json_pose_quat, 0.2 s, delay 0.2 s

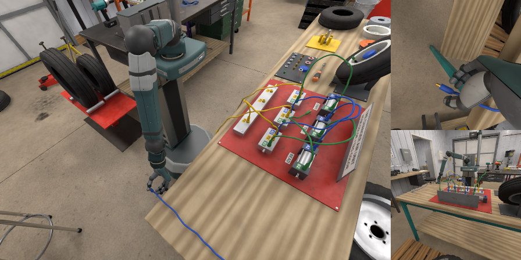R 363 -520 807, -11 -81 -58, 58 42 -70, 28, tips 15 26 124, 24 68 125, 6 68 126. Base. Camera 737 -576 1570, -45 44 -78, 77 63 -8
{"arm": {"position": [0.363, -0.520, 0.807], "rotation": [0.095, 0.295, 0.837, -0.450], "gripper": 0.028, "thumb": [0.015, 0.026, 0.124], "index": [0.024, 0.068, 0.125], "middle": [0.006, 0.068, 0.126]}, "base": [0.000, 0.000, 0.000]}

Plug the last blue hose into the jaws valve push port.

{"arm": {"position": [0.365, -0.523, 0.806], "rotation": [0.095, 0.294, 0.837, -0.451], "gripper": 0.021, "thumb": [0.015, 0.031, 0.124], "index": [0.024, 0.063, 0.125], "middle": [0.006, 0.062, 0.126]}}
